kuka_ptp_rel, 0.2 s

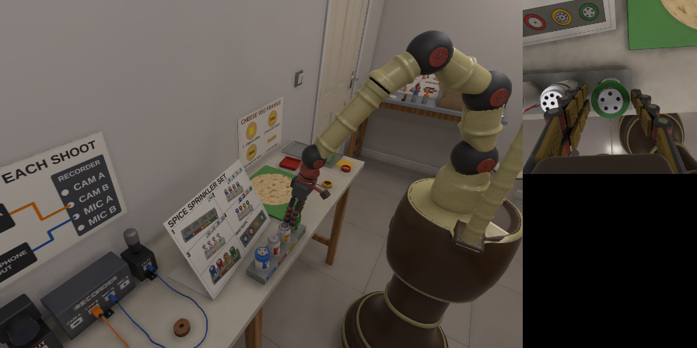R joints -36 14 38 93 -13 27 48, 514 310 965, 18 0 -98, -1 -100 0, 60. Torso joints 305. Base. Camera 162 1075 1695, 46 -70 -55, -83 -56 1

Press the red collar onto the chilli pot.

; hold
